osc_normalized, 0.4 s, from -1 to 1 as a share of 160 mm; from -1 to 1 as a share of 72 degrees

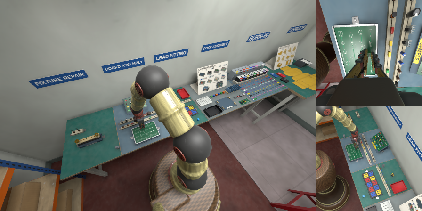R 505 98 868, 1 -2 -100, 100 -6 1, 10. Base. Camera 45 161 1741, 55 -27 -79, -43 -90 0

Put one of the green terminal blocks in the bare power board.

[-0.384, 0.317, -0.007, 0.000, 0.000, 0.000, 0.89, 0.000, 0.000, 0.000]
